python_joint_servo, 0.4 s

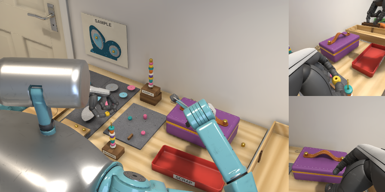R joints 65 58 -33 131 57 -87 86, 512 -216 221, 17 47 -87, 94 -34 0, 13, tips 15 27 124, 16 67 126, 6 44 74. L joints 53 40 -31 129 70 -78 51, 436 77 169, -24 -52 -82, -91 42 0, 5, tips 18 -32 106, 18 -60 108, 7 -44 67. Torso joints 226. Base. Camera -341 -551 1026, 68 41 -61, 52 -85 0
right.servo_j([1.137, 1.010, -0.582, 2.284, 1.003, -1.522, 1.493])
right.gripper.move(0.013)
right.move_thumb(0.015, 0.027, 0.124)
right.move_index(0.016, 0.067, 0.126)
right.move_middle(0.006, 0.044, 0.074)
left.servo_j([0.919, 0.706, -0.546, 2.254, 1.230, -1.361, 0.885])
left.gripper.move(0.005)
left.move_thumb(0.018, -0.032, 0.106)
left.move_index(0.018, -0.060, 0.108)
left.move_middle(0.007, -0.044, 0.067)
torso.move(0.226)
base.move(0.000, 0.000, 0.000)

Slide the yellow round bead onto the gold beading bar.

right.servo_j([1.136, 1.011, -0.582, 2.284, 1.003, -1.521, 1.492])
right.move_index(0.015, 0.067, 0.126)
left.servo_j([0.923, 0.694, -0.555, 2.256, 1.223, -1.365, 0.901])
left.gripper.move(0.002)
left.move_thumb(0.018, -0.034, 0.105)
left.move_index(0.018, -0.058, 0.107)
left.move_middle(0.007, -0.044, 0.068)
